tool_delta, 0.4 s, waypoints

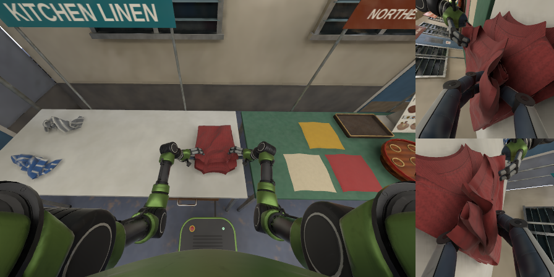R 152 805 446, -85 38 35, -32 -92 22, 4, tips 0 -11 146, 12 7 147, -12 11 146. L -41 805 440, 87 38 32, -33 92 -21, 2, tips 0 14 146, 12 -6 147, -12 -6 146. Base. Head 0 55. Camera 1678, 0 82 57, 100 0 0

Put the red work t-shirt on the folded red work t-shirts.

R503497500501500499496t500534478i500472484m500475487 L503504500499500500498t500465479i500528484m500524486 B500500500 E500499
